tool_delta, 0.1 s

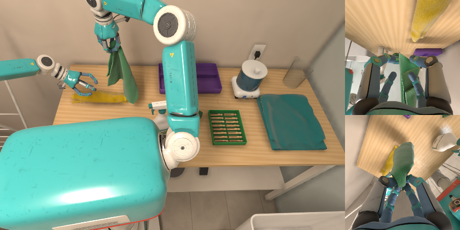R -201 586 694, 0 100 5, -17 5 -98, 5, tips 0 -10 123, 10 0 124, 0 9 122, -8 0 123. L -322 817 685, 77 64 2, -48 55 69, 44, tips 0 29 123, 28 0 123, 0 -28 123, -29 0 123. Base. Camera 992, 6 83 56, 100 -7 0

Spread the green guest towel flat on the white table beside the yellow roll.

R499500500500500535495t500526480i462500466m500467470r536500466 L500500500500500500501t500500500i500500500m500500500r500500500 B500500500
